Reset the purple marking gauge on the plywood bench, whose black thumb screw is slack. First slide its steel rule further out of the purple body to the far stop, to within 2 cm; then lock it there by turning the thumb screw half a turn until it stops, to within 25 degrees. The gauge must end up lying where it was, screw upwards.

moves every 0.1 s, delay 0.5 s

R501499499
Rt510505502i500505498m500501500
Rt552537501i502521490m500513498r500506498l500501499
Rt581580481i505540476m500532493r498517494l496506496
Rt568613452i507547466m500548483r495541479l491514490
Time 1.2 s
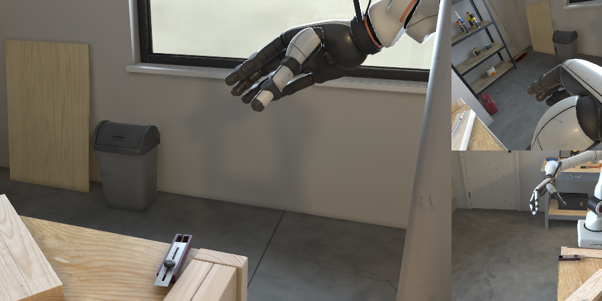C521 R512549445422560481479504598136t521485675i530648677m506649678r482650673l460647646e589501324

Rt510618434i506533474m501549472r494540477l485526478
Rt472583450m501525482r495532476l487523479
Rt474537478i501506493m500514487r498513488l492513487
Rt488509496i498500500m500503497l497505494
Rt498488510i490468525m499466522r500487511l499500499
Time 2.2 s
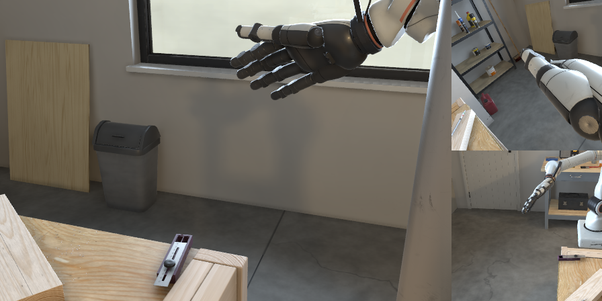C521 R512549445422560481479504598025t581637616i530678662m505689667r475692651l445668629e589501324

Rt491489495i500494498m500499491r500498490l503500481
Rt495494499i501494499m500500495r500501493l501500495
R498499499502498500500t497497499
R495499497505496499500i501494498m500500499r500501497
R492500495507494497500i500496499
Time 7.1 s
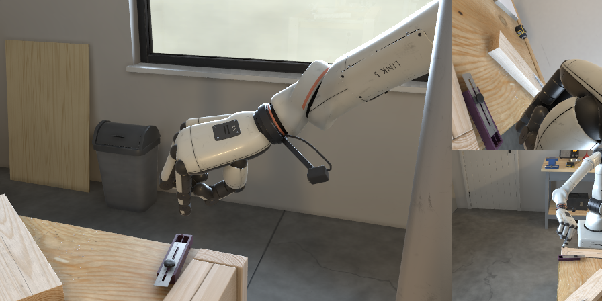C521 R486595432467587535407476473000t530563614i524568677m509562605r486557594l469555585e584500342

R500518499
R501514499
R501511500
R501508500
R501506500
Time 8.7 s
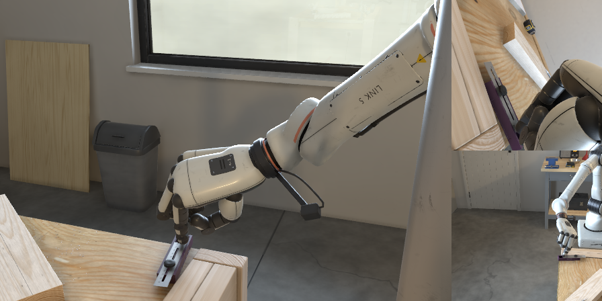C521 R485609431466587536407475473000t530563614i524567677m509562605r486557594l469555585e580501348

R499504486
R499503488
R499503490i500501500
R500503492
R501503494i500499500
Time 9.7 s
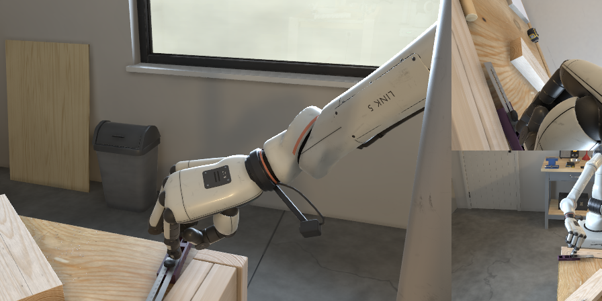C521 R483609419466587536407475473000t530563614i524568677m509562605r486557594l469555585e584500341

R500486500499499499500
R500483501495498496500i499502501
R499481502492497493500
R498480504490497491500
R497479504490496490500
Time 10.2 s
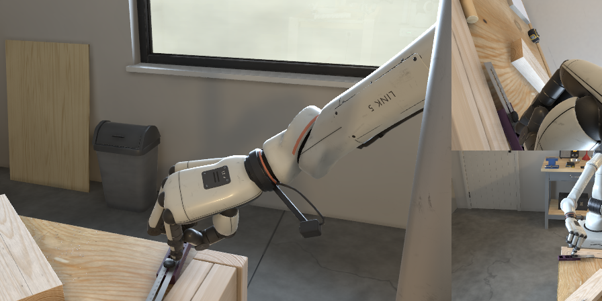C521 R483607419467588535407476472000t530562614i525565676m509562605r486557594l469555585e584500340

R498481504490496491500i500501500
R499484504492497492500
R499488503494498494500
R499491502495499496500i500499500
Ri500498500
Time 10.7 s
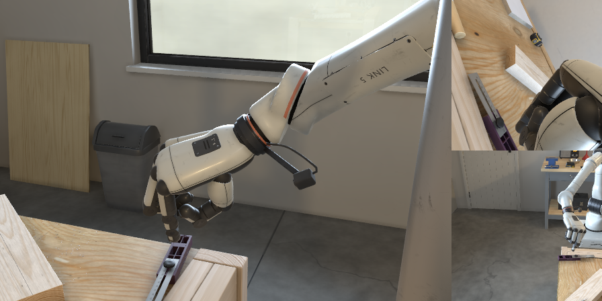C521 R482598420477595521406484470000t530563614i524567677m509562605r486557594l469555585e582501343

Ri500499500
R501499499500500500500i500501500
hold
hold
Rt500501506i499514504m500499506
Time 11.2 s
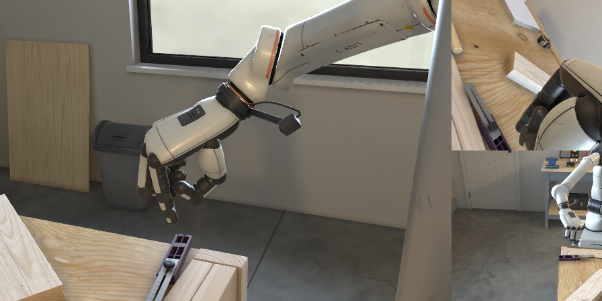C521 R482593421486598510406490468000t530563614i525567677m509562605r486557594l469555585e578502349

Rt497489541i498539507m499501528
Rt493456561i502563504m498531558
Rt493431549i504562499m500577561l501500500
Rt495437518i507547494m502572537
Rt499468500i504525495m502544510
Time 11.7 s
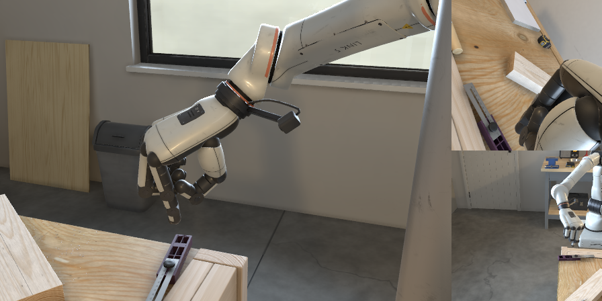C521 R482593421486598510406490468000t530563619i524572678m509561610r486557594l469555585e578502349

Rt499487497i505513497m501521500
Ri504506498l501501500
Rt500497499
hold
hold
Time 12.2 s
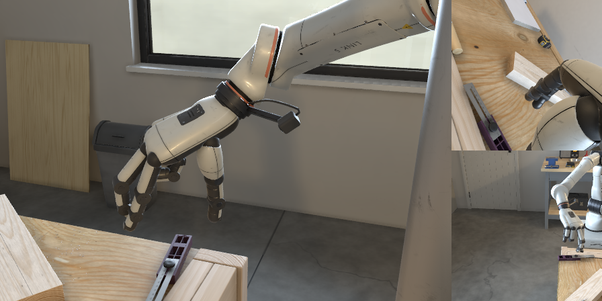C521 R482593421486598510406490468133t522488676i530645678m509640678r486557594l469555585e578502349

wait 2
R499499499499499499500t500508502i500500499m500497500
R498498499499499498500t500513502i500495500m500492500
R498498498498498496500t500515501i500492499m500488500
R497497498497497495500t500511500m500488500
R496497498496496494500t500509499m500488500
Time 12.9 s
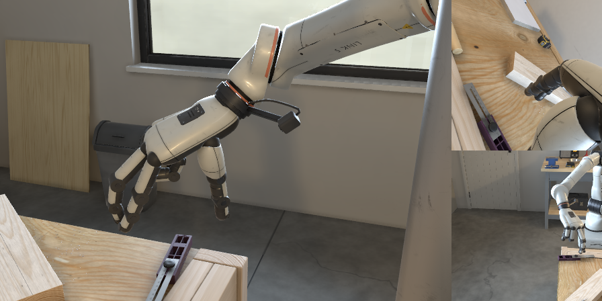C521 R482593421486598510406490468136t521485675i533644678m509649678r486557594l470556585e578502349

R496497497496496493500t500511500i501495499m500488500
R496499497496495494500t500512500i500489500m500488500
R496501497496493496500t500511500i500488500m500488500
R497503498498494498500t500509500i500488500m500488500
R499504498499495499500t500509500i500488500m500488500
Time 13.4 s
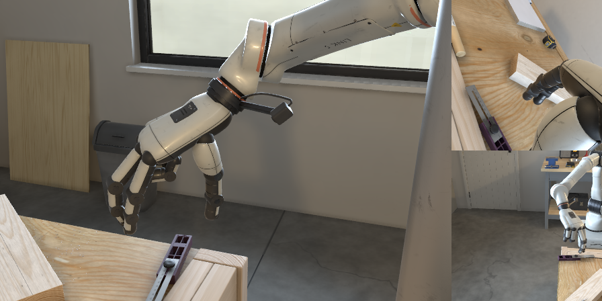C521 R480592420493600505407496464109t522504677i533634678m509633678r486557594l470556585e574503353

R500504498500496500500t500509500i500488500m500488500
R500504499500497500500t500509500i500488500m500488500
R500505499500497500500t500509500i500488500m500488500
R500505500500497500500t500509500i500488500m500488500
R501505500500498500500t500510500i500488500m500488500
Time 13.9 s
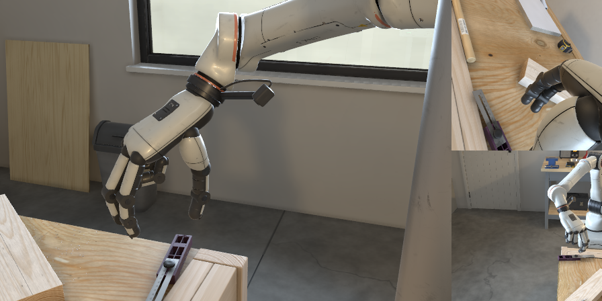C521 R478593418500600500411500454073t522520677i534616678m509613678r486557594l470556585e569505359

R501505499500498500500t500510500i500487500m500488500
R501505499t500511500i500488500m500494500
R501505499500499500500t500510500i500494500m500496500
R501505499500498500500t500504500i500497500m500498500
R501505500i500498499
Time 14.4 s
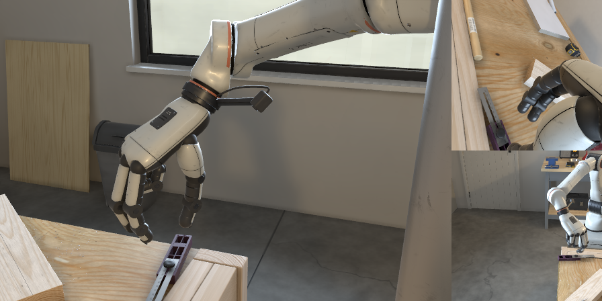C521 R478596418500600500414500450042t522533677i534598678m509595678r486557594l470556585e567506361

R500504500500499500500t500504499i500497499m500497499r500500498l500500499
R501504500500499501500t499502500i500499500m500499500r501500500l501500500
R501505499500498501500i500501501r500500501
R501505499m500501500r500500501
R500504499500499500500
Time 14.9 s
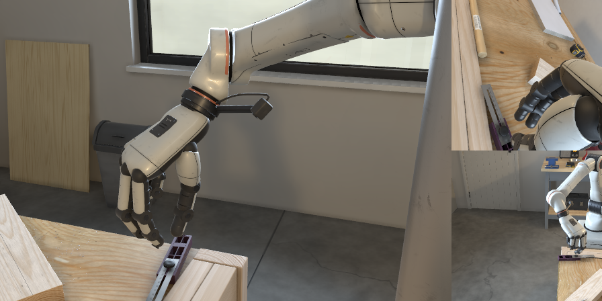C521 R478599418501600500415501447017t522546677i534584678m509585678r486557594l470556585e566507363

R501503500
R501502500
R501501499
R501500499500499500500
hold
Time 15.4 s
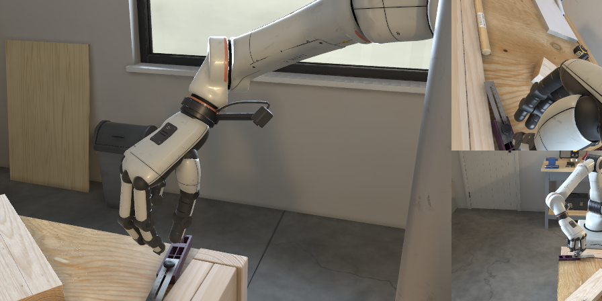C521 R478602418500600500416500445015t521548677i534584679m509584678r486557594l470556585e565507364

hold
hold
R502500498t500506499i500493499m500495500
R503500497
R504499496t500505500i500494500m500495500
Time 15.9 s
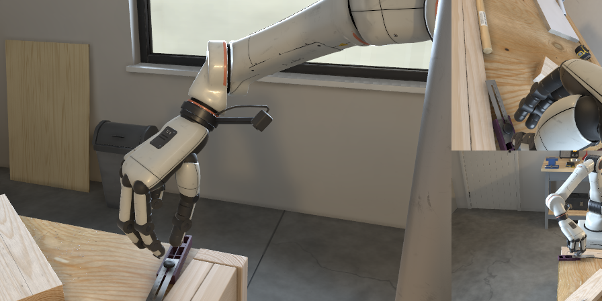C521 R478603418500600500417500444015t521548677i534584679m509584678r486557594l470556585e565508364

R504500496t500503500i500496500m500495500
R504500496500501500500t500503500i500495500m500495500
R504500496t500504500m500496500
R504501497t500504500
R503502497t500501499i500499499
R502502498t501509497i499495498m500495498r500500497l500500498
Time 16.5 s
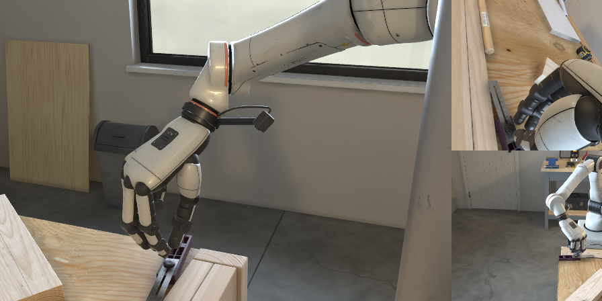C521 R479603417500600500417500444003t521554676i534577678m509579678r486557594l470556585e566507363

R501502499t502517494i498491497m499491496r500500496l500500496
Rt502519493i497491497m499490495r500500496l501500496
Rt501510496i498495498m499495497r500500496l501501496
R501499499t501502499i499499499m500499499r500500496l501501496
Rt500499500i500501500m500501500r500501496
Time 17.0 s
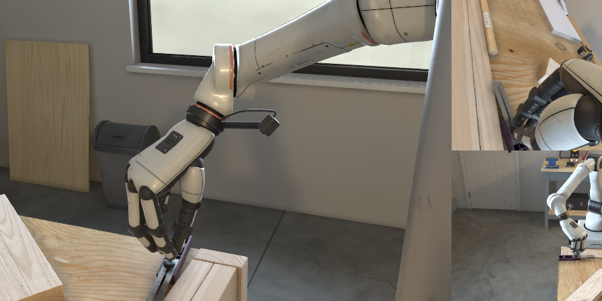C521 R481604415500600500417500445000t521558676i534573678m509574678r486557594l470556585e567506362

R501500499r500501496l500501497
R501504499t500501500i500499500r499502498
R501508500m500499500l500501500
R501509500r499501501l500500501
R501507499500502500500
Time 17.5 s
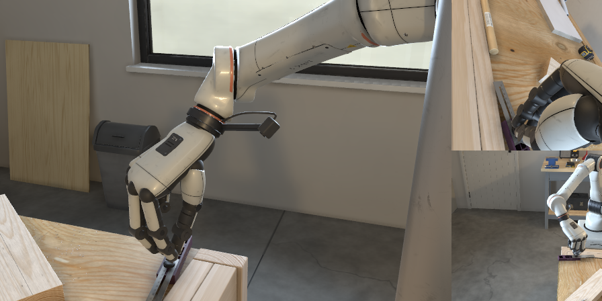C521 R481605415500600500417500445000t521559676i533573678m509573677r486557586l470557578e567506362

R502506499501510500500r500500501l501499501
R502506500500520500500
R503506499500531500500t501511496i499495498m500497499r500500501
R503506499500538499500t502520493i497491496m500493497r500501499l500500499
R503506498501536500500t503523491i497489496m499491497r500501497l500501497
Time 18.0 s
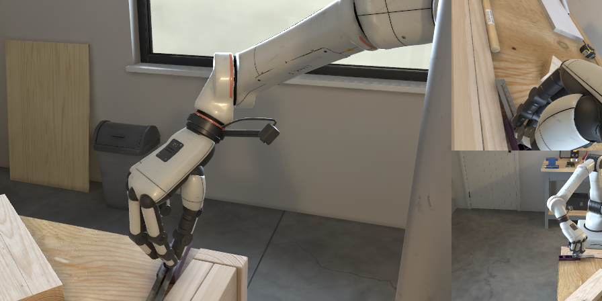C521 R481607415500600500416500445000t521558676i534573678m508572676r486559585l469558577e566507362

R503505498501530500500i497490496r500501496
R503506498501526500500m499492497r500501496l500501497
R503506499500525500500l500501498
R503506499500521500500r499502498l500501498
R503506498501517500500
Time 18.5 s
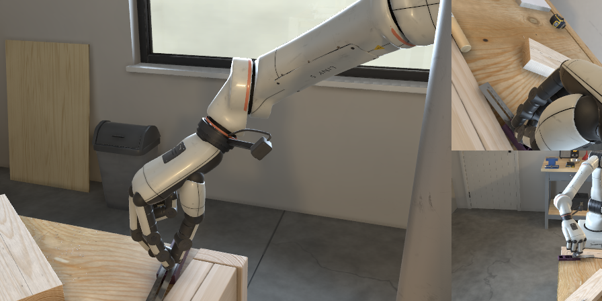C521 R480608415500600500400500498000t521560676i533571677m509570675r486559584l469557576e576502349

R503506498501516500500
R503507498500516499500r500500499
R502507498500516499500
R502507498500516500500
R503507498499516500500
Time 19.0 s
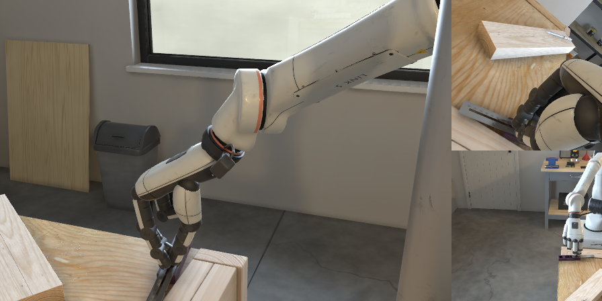C521 R480608415500600500407500538000t521560675i533571677m508570675r486561580l469559573e582500341

R502507498499516499500
R502507498500516499500
R502507498500516499500
R502507498500516499500
R502508498499519499500
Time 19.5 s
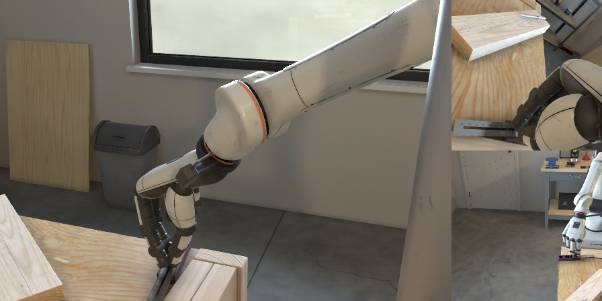C521 R480608414499600500423499564000t521560675i533571677m508569675r486561579l469559572e584500339

R502508498499525500500
R501508498500530500500
R501508498500535499500
R501508498499541499500
R500509498499545499500
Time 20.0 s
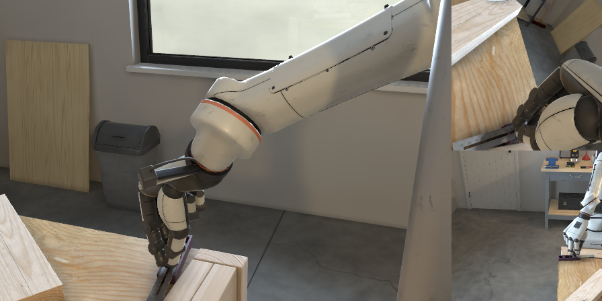C521 R480608414500600500446500584000t521560675i533571677m508569675r486561579l469559572e582500339

R500509498499547499500
R500509498499547498500
R500510499498548498500
R500510499498548499500
R501509499499547499500
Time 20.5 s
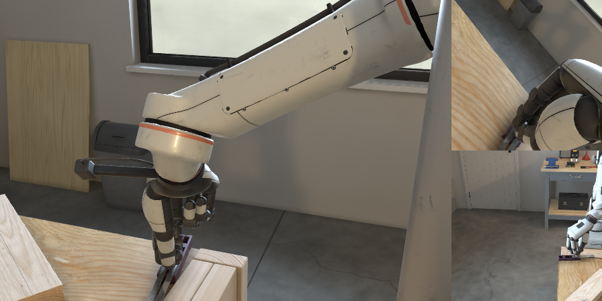C521 R480608414499600501508500600000t521560675i533571677m508569675r486561579l469559572e568503344

R501509500499542499500
R502509500498534500500
R503509500498522500500t502518493i498491497m500495498
R503509499498510499500t502513495i499494498m500497499r500500501l501500501
Rt501508497i499497499m500500501r500499502l501499502
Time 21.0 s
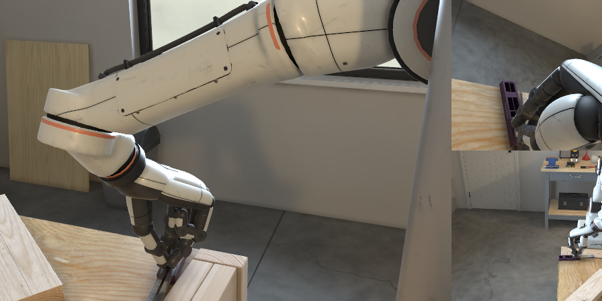C521 R479608415499600501583500556000t521560675i533571677m508569675r486561579l469559572e544514354

Rt501504499i499501500m501502502r500498504l501498504
Rt501506499r500498505l501498504
R503505499t501504499i500503501m501505503r500499503
R503499499t500492500i502510502m501514503r500498504l501500502
R503492499t500477501i502522502m501530504r500497505l500499502
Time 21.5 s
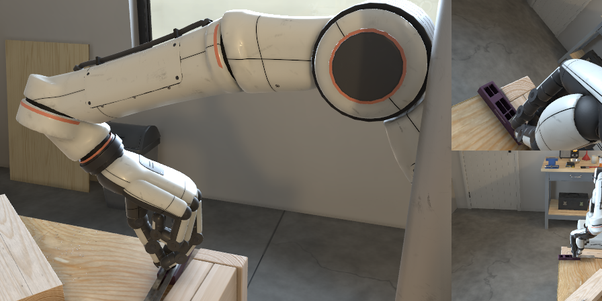C521 R478608415500600501599500515000t521558676i534569677m508568674r486561581l469559573e537519360

R503485499t501479501i502532501m501535503r500497505l501497505
R503480498502499502500t500479500i500523500m499525501r500500503
R504479497505496505500i498514499m499510500r500500503l501500502
R507480495508493508500r500501502l500501502
R509479493510491509500r500501502
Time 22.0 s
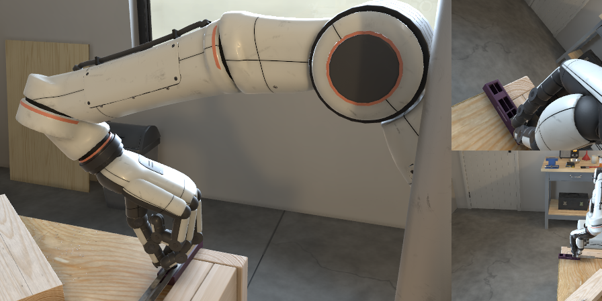C521 R478607415500600500599500515000t522553676i534575678m509575676r486557587l470557578e537519360

R510477491511491509500l500500502
R512478491510491509500l501501502
R513480490510491510500
R514482489510491509500
R514484489509492508500
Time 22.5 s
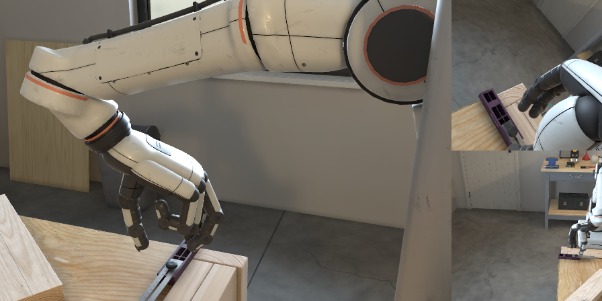C521 R480597414491599508597507523057t522528677i533606678m509606678r486556593l470555583e550510352

R513487490507494507500
R511490492506495506500
R508493494504496504500
R506496496503497503500
R503498498
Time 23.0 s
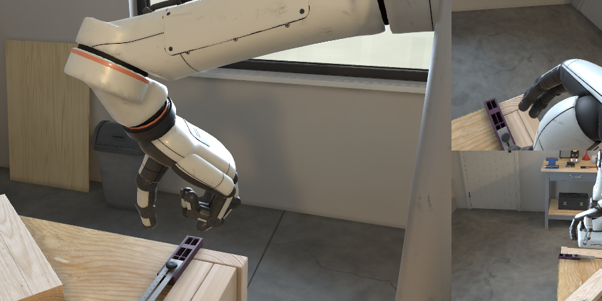C521 R485586409470592524589517542058t521527677i533606678m509606678r486557594l470556585e575501340

hold
hold
hold
hold
hold
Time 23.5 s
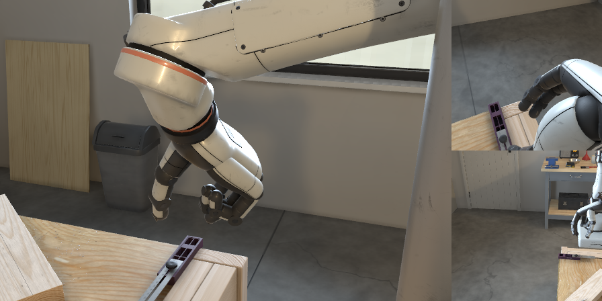C521 R489582406460587529583521552058t521527677i533606678m509606678r486557594l470556585e586500336

R502499500
hold
R502500500
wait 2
R501499500
hold
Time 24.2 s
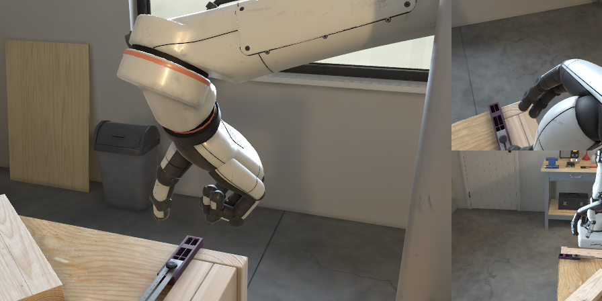C521 R489582406460587529583521551058t521527677i533606678m509606678r486557594l470556585e586500337

hold
hold
hold
hold
hold
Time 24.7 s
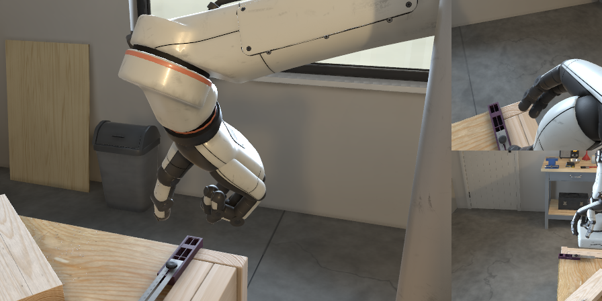C521 R489582406460587529583521551058t521527677i533606678m509606678r486557594l470556585e586500336

hold
hold
hold
hold
hold
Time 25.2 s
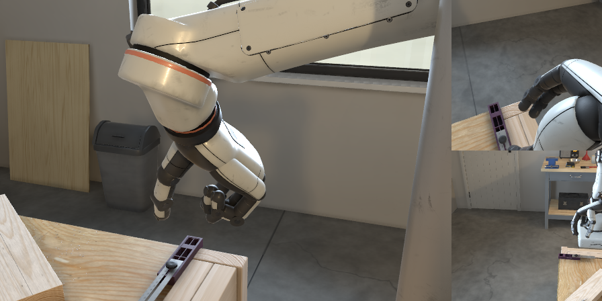C521 R489582406460587529583521551058t521527677i533606678m509606678r486557594l470556585e586500336

hold
hold
hold
hold
hold
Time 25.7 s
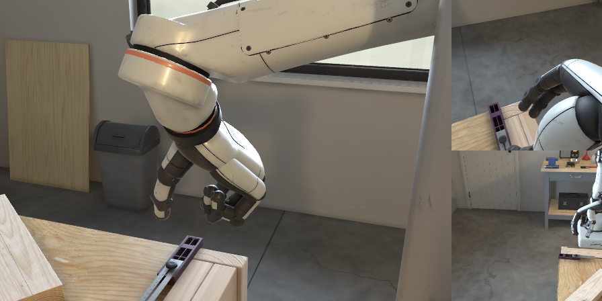C521 R489582406460587529583521551058t521527677i533606678m509606678r486557594l470556585e586500336

done
